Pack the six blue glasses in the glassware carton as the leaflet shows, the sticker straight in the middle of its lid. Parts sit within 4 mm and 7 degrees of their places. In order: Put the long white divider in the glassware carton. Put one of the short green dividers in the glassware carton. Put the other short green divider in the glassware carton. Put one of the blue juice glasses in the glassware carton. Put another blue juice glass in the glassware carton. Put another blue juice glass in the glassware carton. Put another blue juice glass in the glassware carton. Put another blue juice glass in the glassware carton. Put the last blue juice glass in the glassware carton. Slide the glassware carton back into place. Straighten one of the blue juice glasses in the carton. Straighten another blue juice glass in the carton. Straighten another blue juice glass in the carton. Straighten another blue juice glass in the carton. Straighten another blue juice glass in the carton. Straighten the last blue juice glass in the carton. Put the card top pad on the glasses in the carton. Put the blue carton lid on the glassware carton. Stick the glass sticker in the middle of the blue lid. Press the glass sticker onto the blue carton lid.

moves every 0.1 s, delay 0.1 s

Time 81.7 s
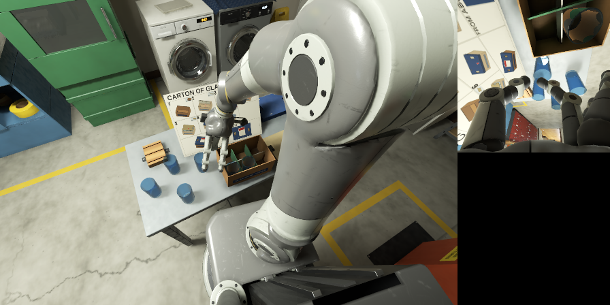C558 R480650354469595499511502401012t500481676i530625657m500516678r470625657e526521279

R475512506484492502500
R478513505487493502500
R484510503492495502500
R493505501
hold
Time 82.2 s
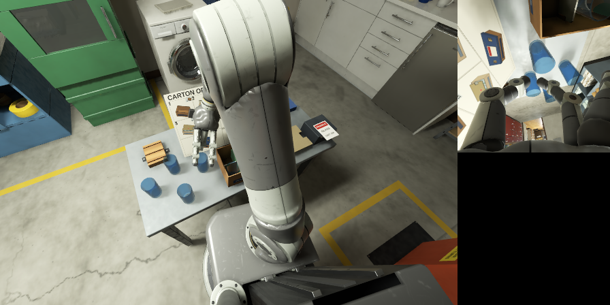C558 R469656356469591473523479405012t500481676i530625657m500516678r470625657e504530299

hold
hold
R501511498t500498500m500503500
R502522495
R502523496
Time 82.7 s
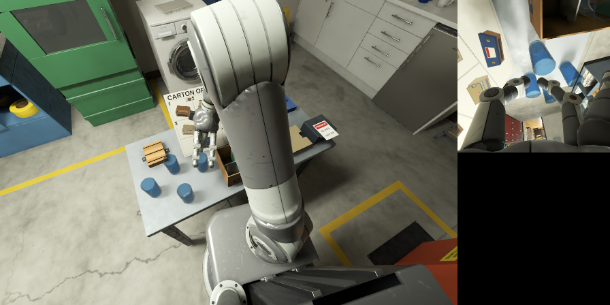C558 R469659356468591473523480405014t500480676i530625657m500518678r470625657e503531301

R501518498
R501515499
R500513499
R500508500
hold
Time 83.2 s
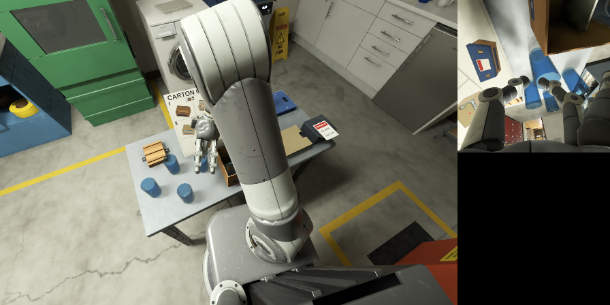C558 R469668354468591473523480405017t500479676i530625657m500519678r470625657e499534305

R501500500
hold
Rt500505500m500496500
Rt500506500m500495500
hold
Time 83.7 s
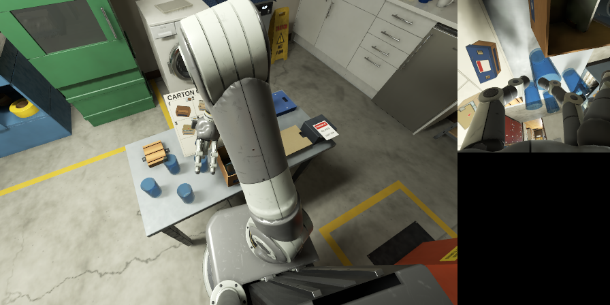C558 R470669355468591473523480405013t500481676i530625657m500518678r470625657e499534305

Rt500506500m500495500
Rt500506500m500495500
Rt500506500m500495500
Rm500495500
Rt500506497i500498502m500490496r500498501
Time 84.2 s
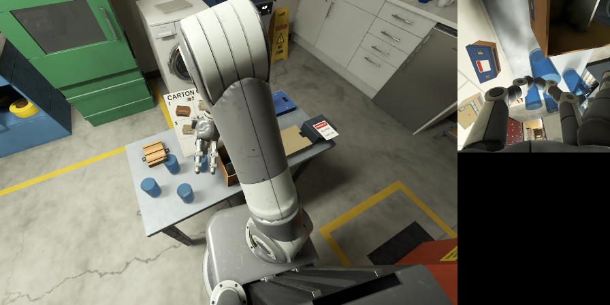C558 R470669355468591473523480405000t500488676i530625657m500512679r470625657e499534305

R500499500t500512493i500494506m500480489r500495504
R500496500t500518490i500493506m500472484r500493506
R500490500i500492506r500492506
R500483500i500492506r500492506
R500476500500499500500i500492506r500492506
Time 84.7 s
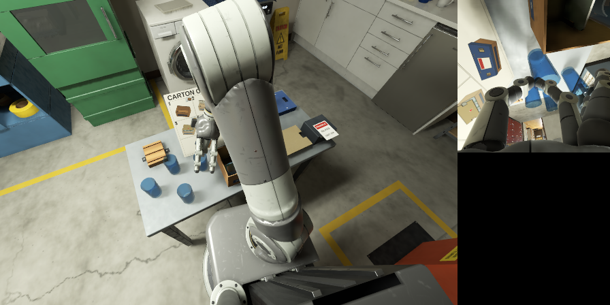C558 R470666355468591473523480405000t500490675i530616664m500510677r470616664e500533304

R501466500499495500500i500492505r500492505
R504457500499492500500i500492505r500492505
R513450501499489499500i500492505r500492505
R523447501499486499500i500492505r500492505
R538456501498485500500i500492504r500492505
